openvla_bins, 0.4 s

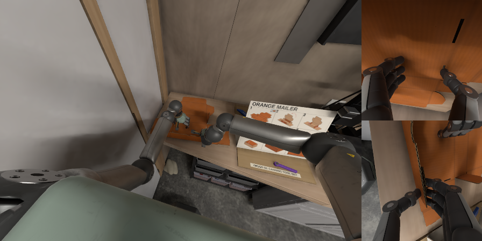R 146 114 759, -1 24 97, 25 -94 23, 1, tips 0 -9 141, 23 11 145, 0 10 144, -23 8 144. L 1 23 879, 13 42 90, -98 -10 19, 76, tips 0 50 145, 23 -44 146, 0 -44 147, -23 -44 147. Base. Camera 716, 0 -64 -77

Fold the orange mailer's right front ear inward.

128 129 124 128 128 128 0 128 123 132 128 131 130 128 129 129 128 129 129 128 128 128 128 128 128 141 128 125 128 128 128 128 128 128 128 128 128 128 128 128 128
